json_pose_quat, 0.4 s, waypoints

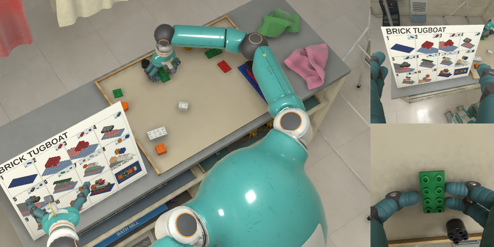R 612 -190 11, 0 2 -100, 22 98 2, 33, tips 0 -25 129, 12 25 130, -12 25 130. L 328 426 380, 73 -37 -58, -38 -92 11, 126, tips 0 75 145, 12 -74 147, -12 -74 147. Base. Camera -225 591 1720, 32 -36 -87, -68 -73 5
{"right": {"position": [0.612, -0.190, 0.011], "rotation": [0.001, -0.108, -0.994, -0.008], "gripper": 0.033, "thumb": [0.000, -0.025, 0.129], "index": [0.012, 0.025, 0.130], "middle": [-0.012, 0.025, 0.130]}, "left": {"position": [0.328, 0.426, 0.380], "rotation": [0.137, 0.877, -0.148, 0.437], "gripper": 0.126, "thumb": [0.000, 0.075, 0.145], "index": [0.012, -0.074, 0.147], "middle": [-0.012, -0.074, 0.147]}, "base": [0.000, 0.000, 0.000]}

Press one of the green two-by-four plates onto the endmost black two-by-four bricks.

{"right": {"position": [0.612, -0.190, 0.010], "gripper": 0.022, "thumb": [0.000, -0.021, 0.130], "index": [0.012, 0.017, 0.130], "middle": [-0.012, 0.017, 0.130]}, "left": {"position": [0.328, 0.426, 0.379]}}
